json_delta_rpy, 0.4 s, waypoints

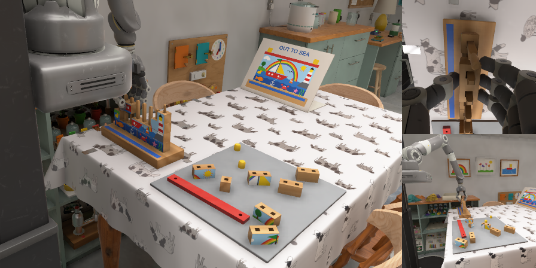R 454 332 147, 4 -1 -100, 100 0 4, 25, tips 0 -25 175, 30 24 178, 0 23 178, -30 23 178. Base. Camera -275 -646 612, 68 59 -43, 68 -73 8

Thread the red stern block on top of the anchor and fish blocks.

{"arm": {"position": {"x": -0.1, "y": -0.2, "z": -46.7}, "rotation": {"roll": 0.2, "pitch": -0.2, "yaw": 0.0}, "grip": 0.07, "thumb": {"thumb_x": 0.0, "thumb_y": 11.1, "thumb_z": -4.0}, "index": {"index_x": 0.0, "index_y": -6.3, "index_z": -1.7}, "middle": {"middle_x": 0.0, "middle_y": -7.4, "middle_z": -2.1}, "ring": {"ring_x": 0.0, "ring_y": -5.9, "ring_z": -1.7}}, "base": {"forward": 0.0, "left": 0.1, "turn_left": 0.0}}
